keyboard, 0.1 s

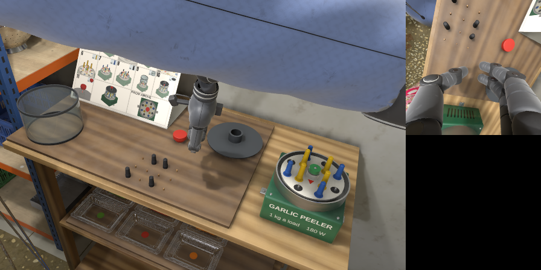R 21 606 726, -8 98 18, 13 -17 98, 22, tips 0 -23 177, 15 22 178, -15 21 178. Camera 752, 4 63 78, 100 -7 0

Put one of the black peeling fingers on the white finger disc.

> a19 f12 w5 x1
